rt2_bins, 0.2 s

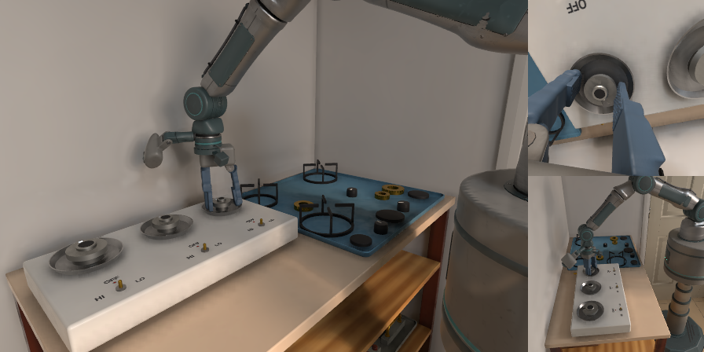R 639 281 81, 0 0 -100, 31 95 0, 53. Base. Camera -102 596 387, 81 -51 -28, -54 -84 -3

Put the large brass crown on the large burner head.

0 128 129 131 128 128 128 87 128 128 128
